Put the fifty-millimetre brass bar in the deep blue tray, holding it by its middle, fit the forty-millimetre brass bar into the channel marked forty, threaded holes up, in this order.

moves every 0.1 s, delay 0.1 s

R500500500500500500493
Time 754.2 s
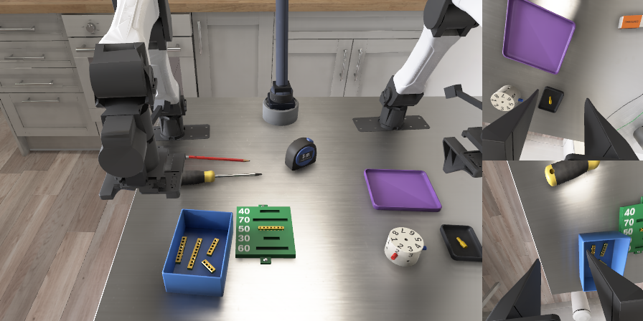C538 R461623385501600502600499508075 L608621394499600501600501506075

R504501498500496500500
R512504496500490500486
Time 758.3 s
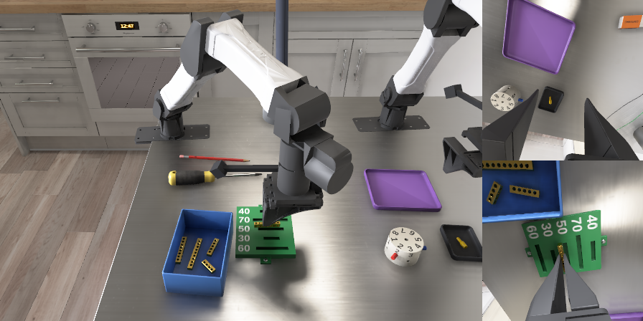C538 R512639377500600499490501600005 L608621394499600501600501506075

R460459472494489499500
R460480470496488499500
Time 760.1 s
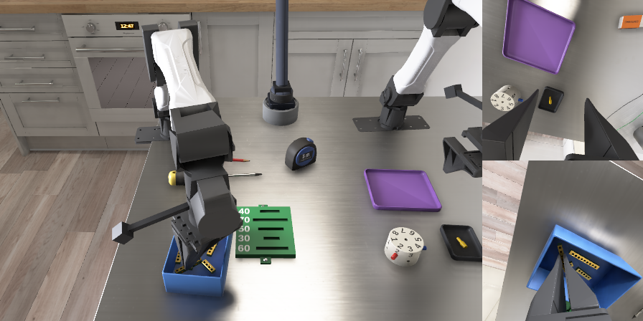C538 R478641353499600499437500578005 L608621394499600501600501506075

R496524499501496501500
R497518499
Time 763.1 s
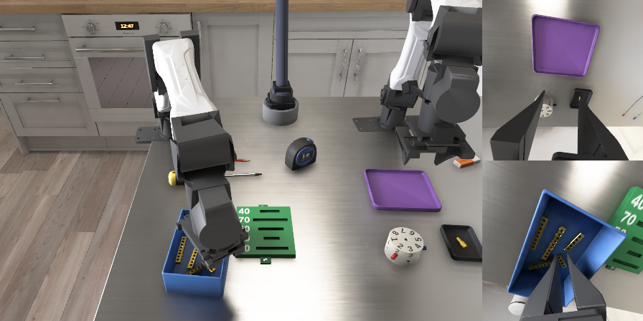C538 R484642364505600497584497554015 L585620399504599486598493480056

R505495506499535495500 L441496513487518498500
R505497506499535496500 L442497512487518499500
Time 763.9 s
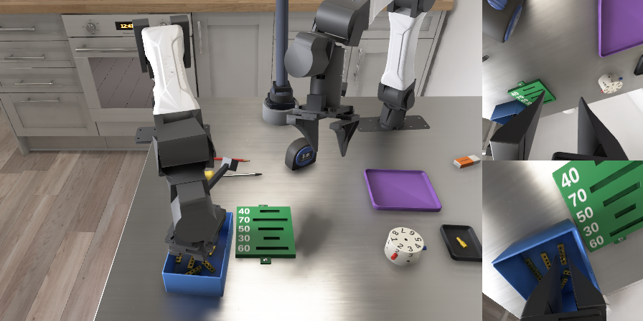C538 R487644371508600496596491475015 L545621406495592461580480443056

L495499496
R500494499
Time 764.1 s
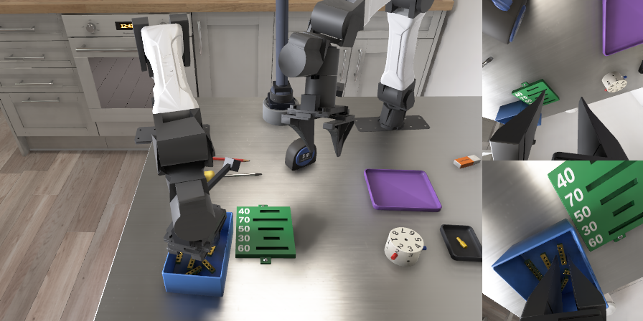C538 R488644370508600495596491472015 L543621407495592460579479442056

R500495499
R500504500500500499500
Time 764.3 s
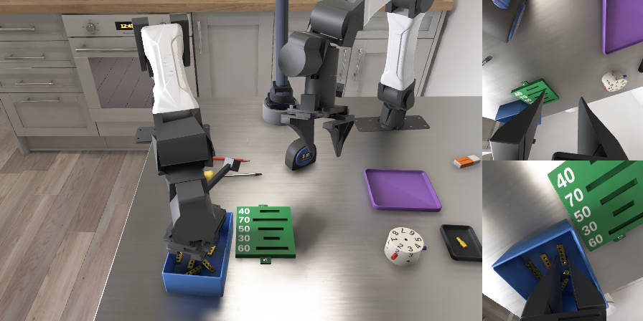C538 R488644371508600495596491472015 L543621406495591460579479442056

R500512501502500499500
R500514500
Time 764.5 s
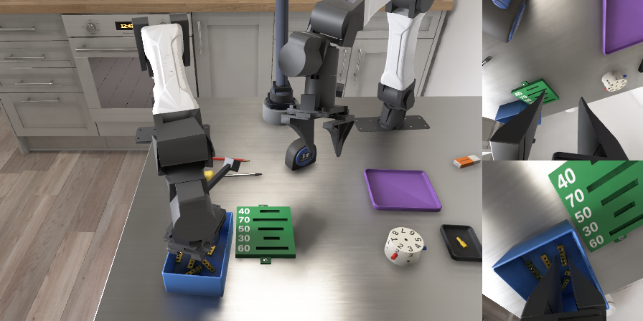C538 R487645371508600496596491472015 L543621407495591460579479442056

R500516500502500499500
R499516501
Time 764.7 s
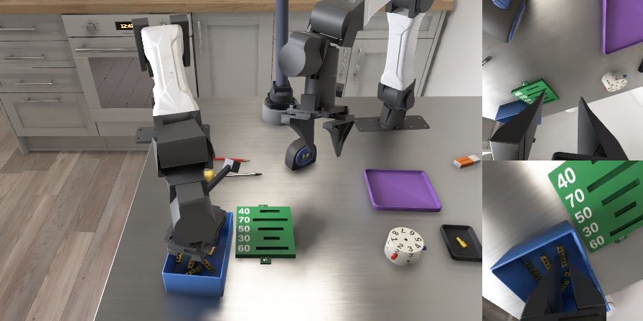C538 R488646370509599495596490472015 L543621407495591460579479442056

R499515502
hold
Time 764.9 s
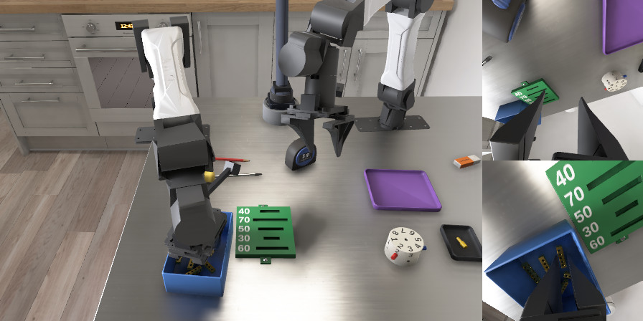C538 R488647370509600496596490472015 L543621407495591460579479442056

hold
R499508502502500499485
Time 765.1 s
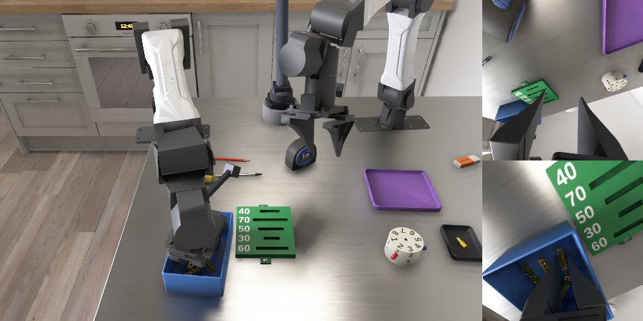C538 R488648370509600496596490472015 L543621407495591460579479442056

hold
hold
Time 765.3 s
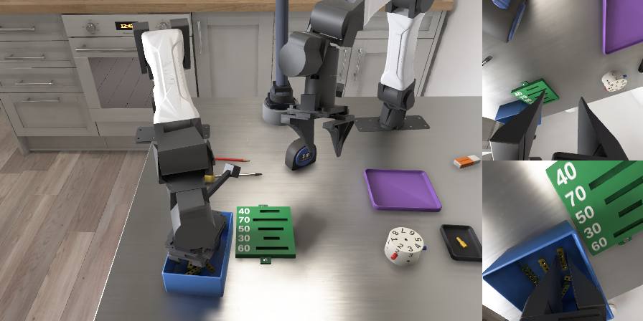C538 R488648370509600497595490472014 L543621407495591460579479442056

hold
hold
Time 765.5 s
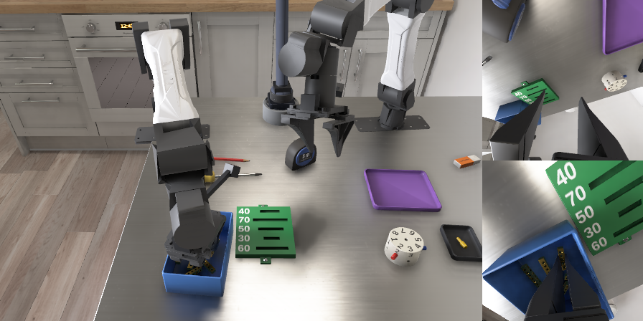C538 R488648370509600496595490472008 L543621407495591460579479442056

hold
R501496499499500499500
R502484498498499499500
R501472497
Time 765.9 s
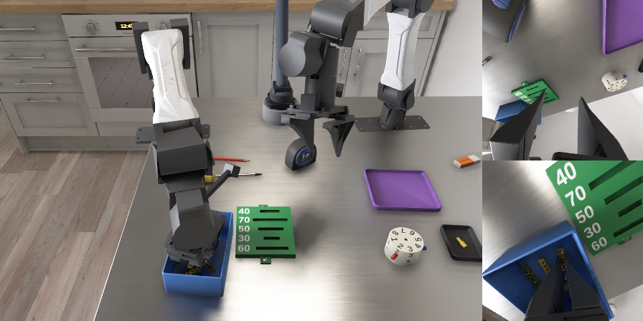C538 R488648371509600496596490472008 L543621407495591460579479442056

R501461497497499498500 L497499496
R507455499496495495500 L496498495498503504500
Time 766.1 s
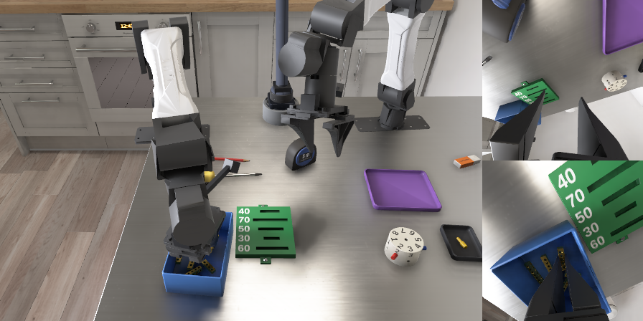C538 R488644371509600498596491472008 L543621406495591460579479442056

R513456505498490492500 L494497494497506508500
R520470511502484487500 L488499492495511513500
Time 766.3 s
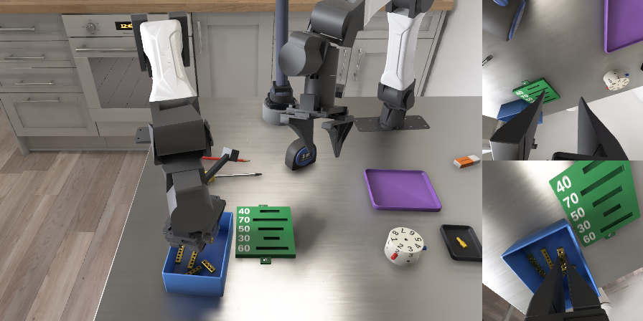C538 R489637371512599497596488476008 L542621406491591459578481440056

R527485517505478483500 L484502489493515515500
R533495522506475480500 L480503486490519517500
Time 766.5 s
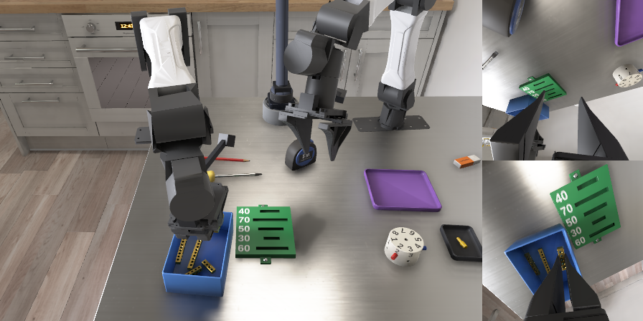C538 R493632374521598501597479486008 L539621404481588458574485435056

R535501523505474478500 L478503485488521518500
R536504521503475477500 L479503486486521517500
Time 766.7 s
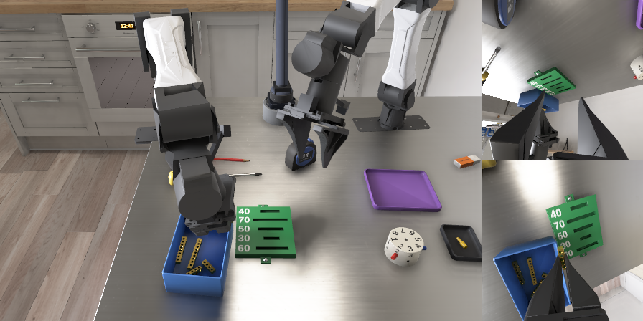C538 R499631378534594508594466502008 L535623401465583455567488426056

R534506520502476476500 L480504486486519515500
R534508521501477476500 L483511489490515510500
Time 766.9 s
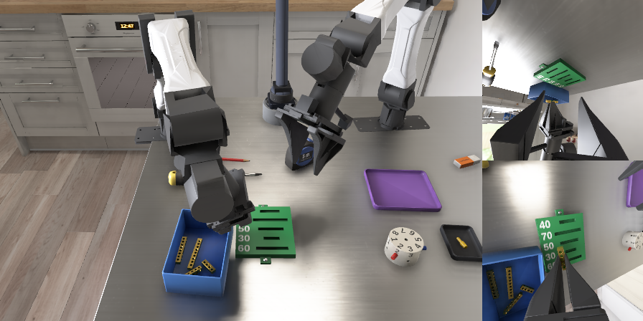C538 R506630381546587515586452518008 L531624398451574454557488419056

R533510521499478475500 L486516491495510505500
R533511522498480474500 L488512492497505502500
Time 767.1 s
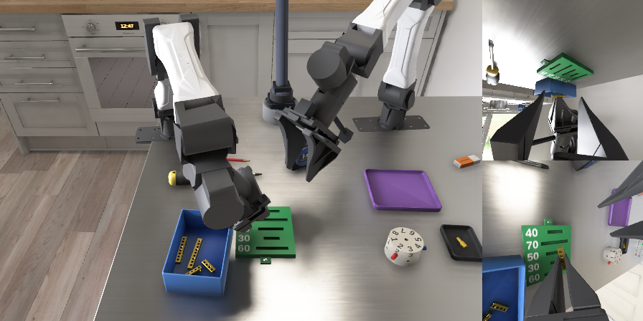C538 R512631385557579523573439530008 L528626396443568454551486415056

R531511521498482475500 L490507494498502501500
R525511518498486480500 L494505497
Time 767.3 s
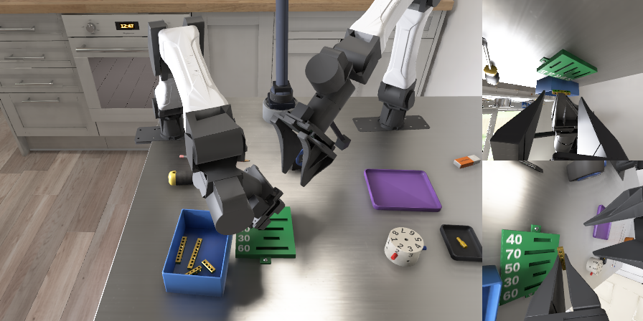C538 R518632389567568529556428540008 L525627395440566454549484414056

R517510514499491486500
R509508509500495492500
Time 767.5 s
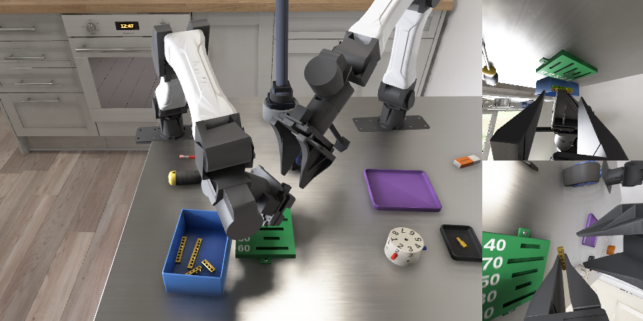C538 R522633392572560534543422546008 L525628394441566454549485414056

hold
R503505503
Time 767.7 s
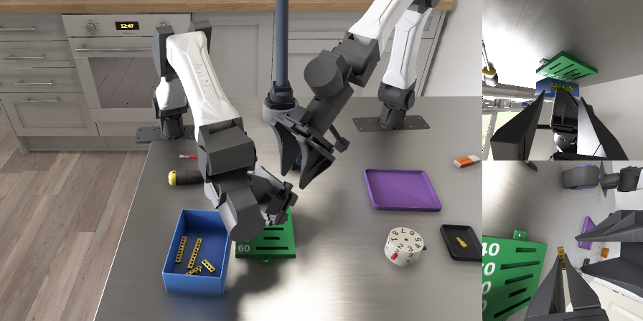C538 R523634393574558535539421547008 L525628394441566454549485414056

hold
L496500498
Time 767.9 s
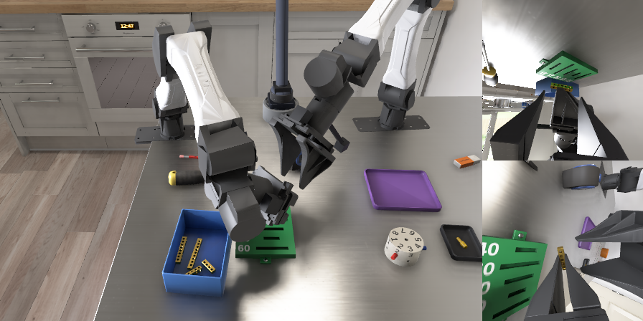C538 R523634393573558536539421547008 L525628394441566454549485414056

L495502496
L492504493499500501496
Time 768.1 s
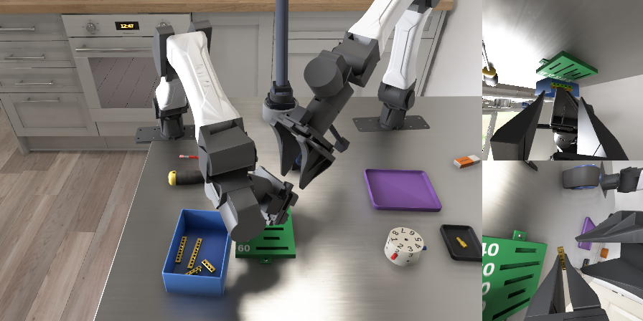C538 R523634393573558536539421547008 L525628394441566454549485414056

L489507492
L488507492499500501500
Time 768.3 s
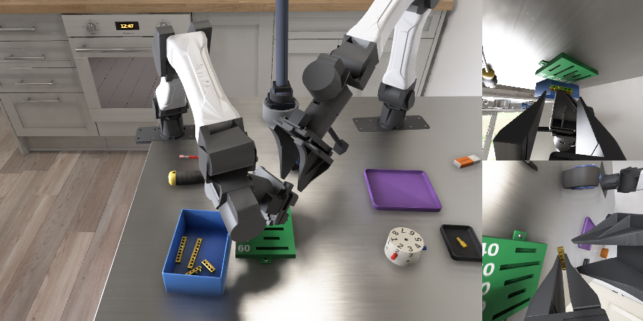C538 R523634393573558536539421547008 L524630394441567454549485414052

L489505493
L490502494
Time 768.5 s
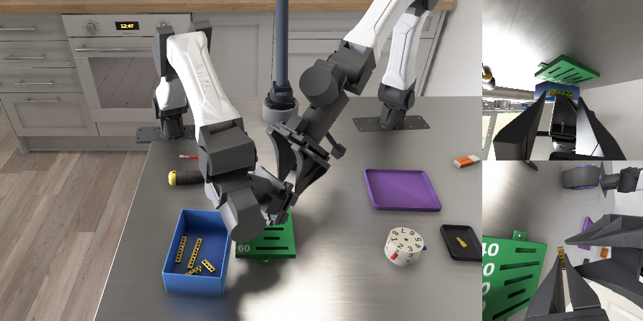C538 R523634393573558536539421547008 L523632393441567455549485414052

L492500495
hold
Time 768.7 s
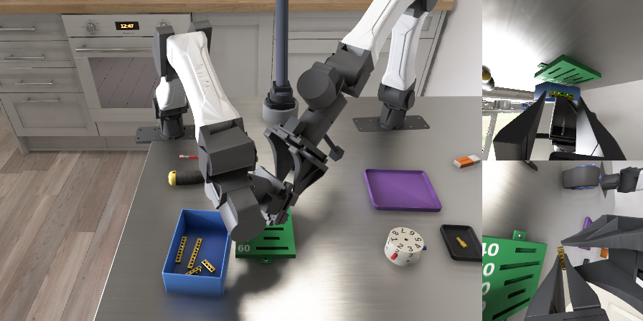C538 R523634393573558536539421547008 L522632392441567455549485414052

L495499496
hold
L495498496
hold
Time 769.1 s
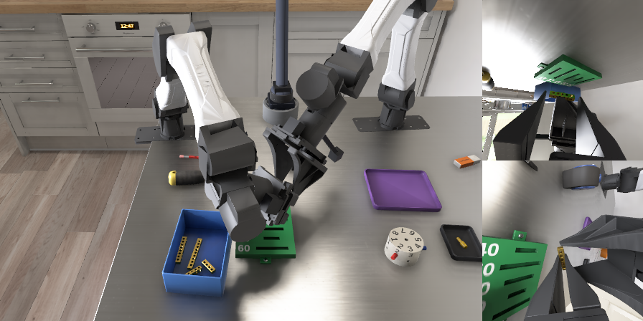C538 R523634393573558536539421547008 L522633392441567455548485414052

L495498496499499501460
L496499497499499501460
L496499497499499501460
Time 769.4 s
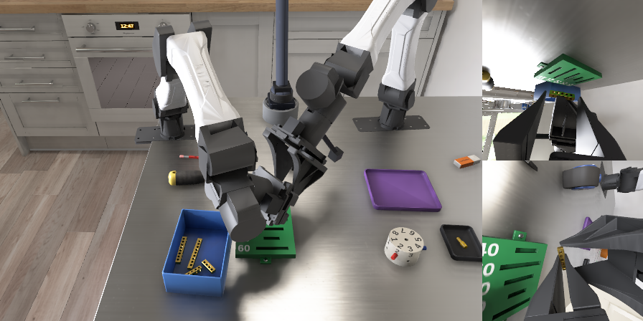C538 R523634393573558536539421547008 L522633392441567455549485414045

L496499496499499501490
L496498496499499501490
L496498496499499501490
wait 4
R502504502501499500510
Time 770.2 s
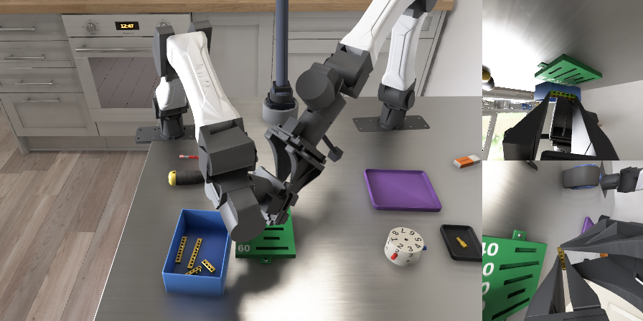C538 R524634393574558536539421547008 L522633392441567455549485414039

hold
hold
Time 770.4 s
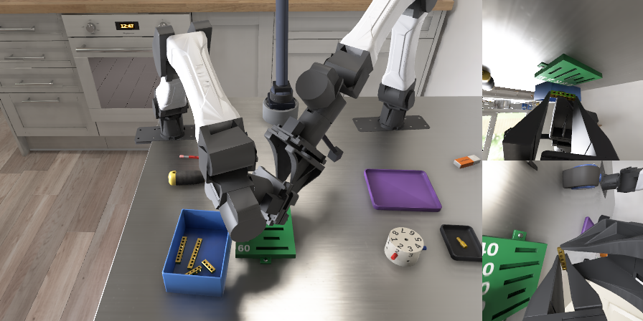C538 R524634393573558536539421547018 L522633392441567455549485414039

hold
R497503498501500500500
R490499493500500501500
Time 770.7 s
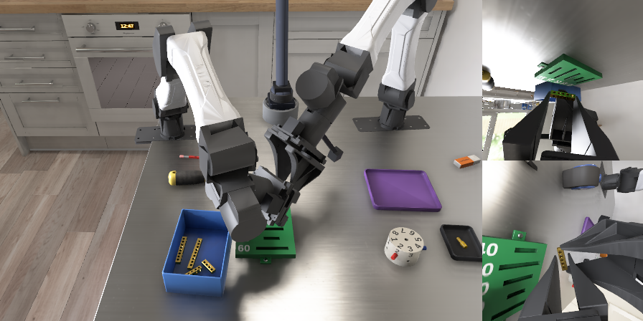C538 R523634393574558536539421547018 L522633392441567455549485414039

R480489490498500502500 L496500497501497500500
R464474488495501502500 L497502498505494499500
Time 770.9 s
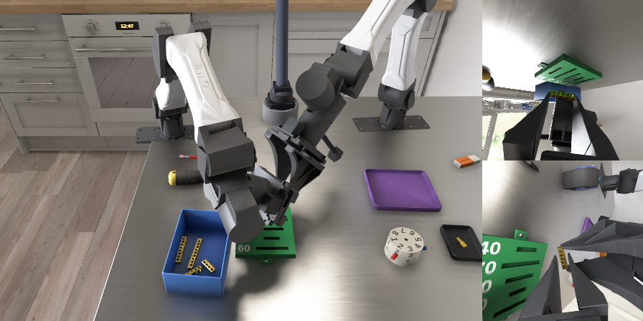C538 R521633392573558536539421548018 L522633392441567455549485414039

R451471491493502503500 L496504499511488498500
R442473495489503504500 L494506499516481498500
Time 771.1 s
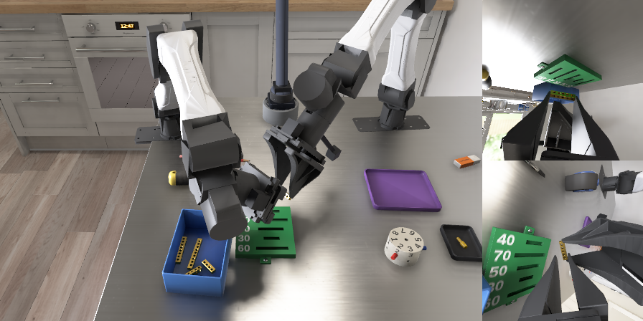C538 R514629390573560534541423549018 L521633392443569455553489416039

R439477498485502504500 L492508498519476497500
R436482500483502505500 L491509499520473496500
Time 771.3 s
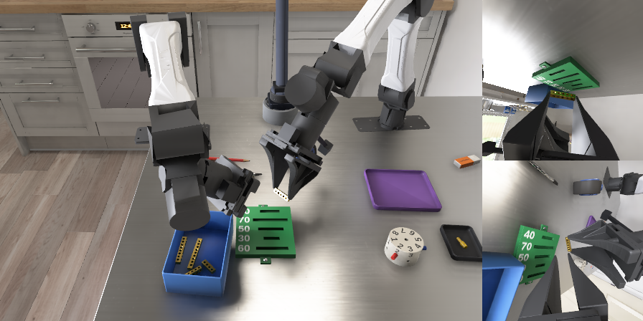C538 R502625388572564527544428554018 L520634392450575456564498423039

R435487501484502506500 L491509499519471495500
R436491502485502507500 L491509500517470495500
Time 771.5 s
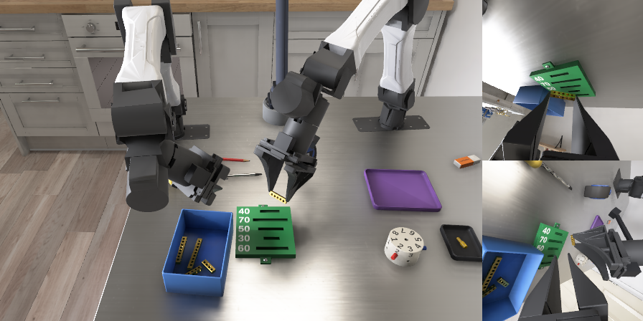C538 R490622387570569518547436561018 L518636391460582459577506437039

R444494502487502507500 L491510499515469494500
R459495503490502506500 L491511500513469493500
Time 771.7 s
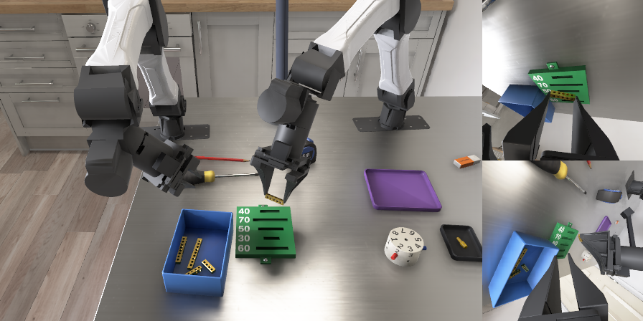C538 R478621387568573510550444566018 L517637391470587461589510455039

R475496502493502505500 L493511500510472493500
R488496501 L495511500507477494500
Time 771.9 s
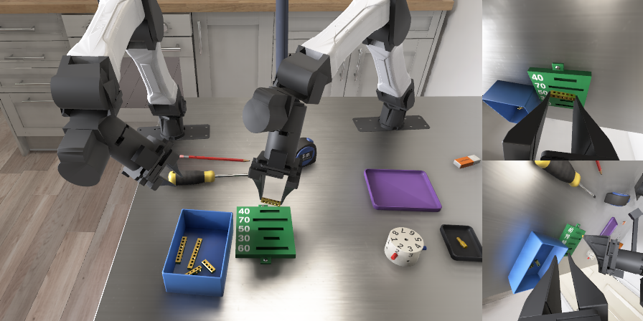C538 R471621387565575505553449568018 L515639391482592464597510476039

L497512500505484495500
R497498500 L498514501503491496500
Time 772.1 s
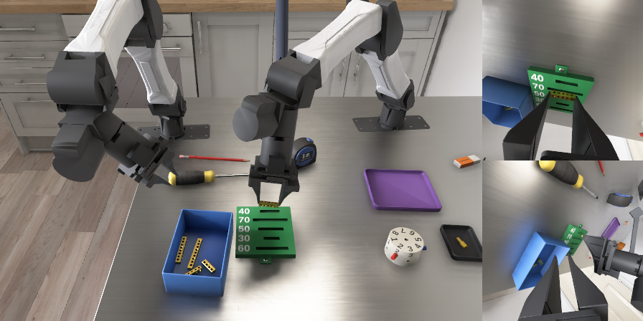C538 R470620387565576504554451568018 L514640391490593466599507490039

L499512501
R498498500498499501500 L499508501
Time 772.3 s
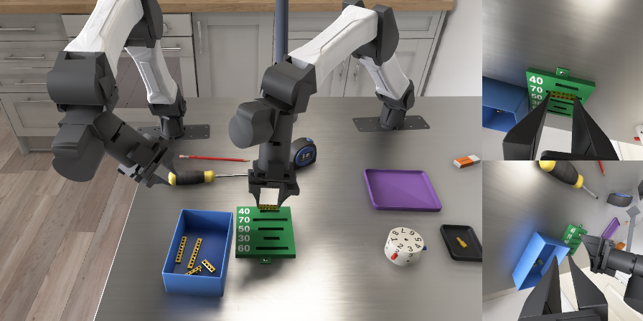C538 R470621387565576504554451568018 L514642391493594467600506495039

hold
hold
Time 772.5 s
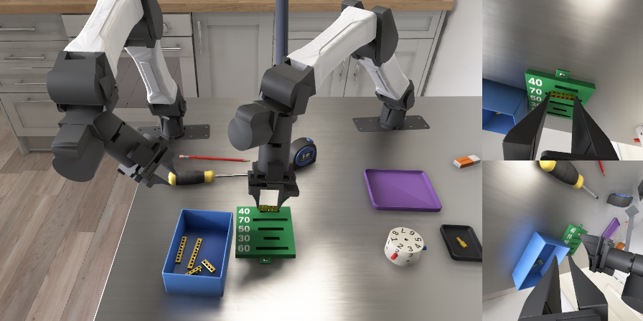C538 R470621387565576504554451569018 L514643391493594468600506495039

L501508499501498500500
L502512498503497501500
L502516501
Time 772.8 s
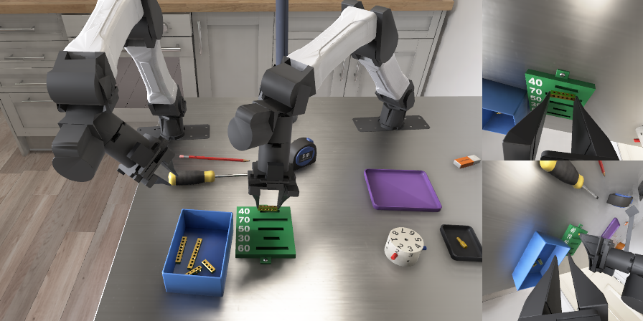C538 R470620387565576504554451569018 L514643391493594467600506496039

L503516503504498499500
L502508507
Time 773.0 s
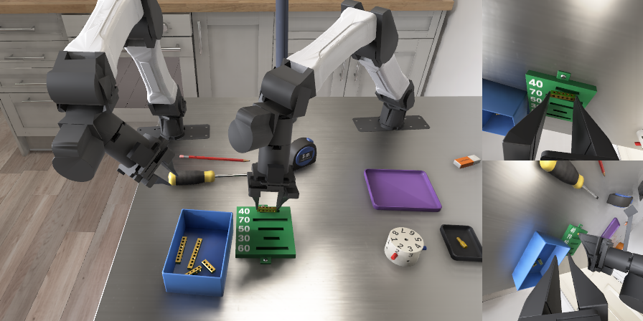C538 R470620387565576504554451569018 L514644391492595469600507496039

L501502512503500499500
L502502513
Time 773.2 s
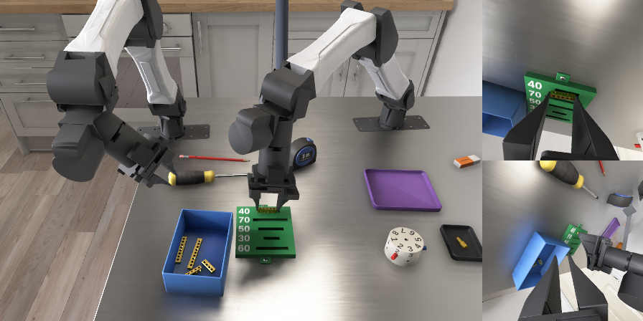C538 R470620387565576504554451569018 L514644392492595469600507497039

L502503514504501499500
L507504513505501498500
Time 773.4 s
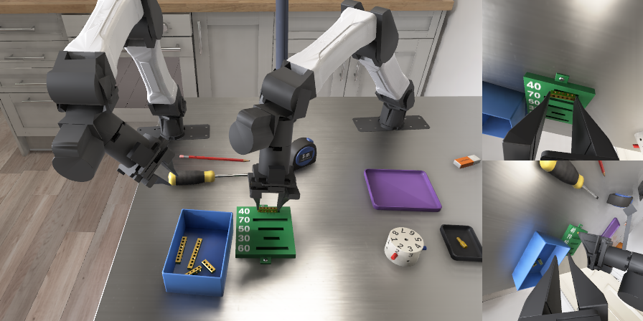C538 R470620387565576504554451569018 L514644392492595469600507497039

L512504511504501497500
L516503508503501495500
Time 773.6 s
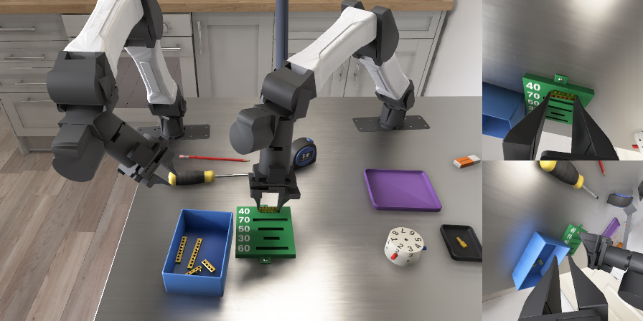C538 R470620387565576504554451569018 L515645392492595469600507497039

L519504506503502493500
L521509507505502491500
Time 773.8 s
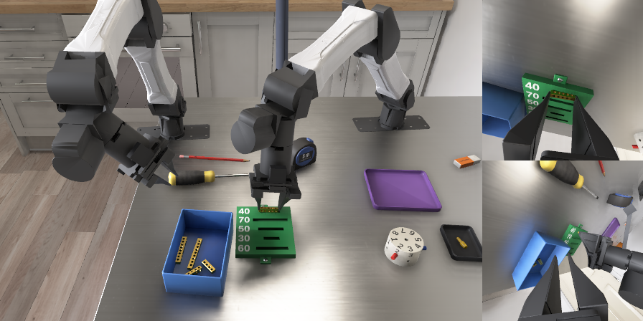C538 R470620387565576504554451569018 L515645392492595468600507497039

L523513507507502489500
L520514507510500490500
